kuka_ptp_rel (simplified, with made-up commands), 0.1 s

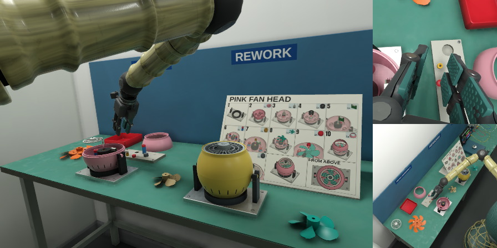R joints 106 22 66 99 103 34 -1, 773 162 152, 18 56 -81, 95 -31 0, 30. Torso joints 626. Base. Camera 84 -605 366, 82 53 -21, 53 -85 -7

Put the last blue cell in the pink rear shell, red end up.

PTP_REL {A1 -0.13, A2 -0.74, A3 -0.94, A4 -2.11, A5 -0.83, A6 -0.52, A7 2.79}
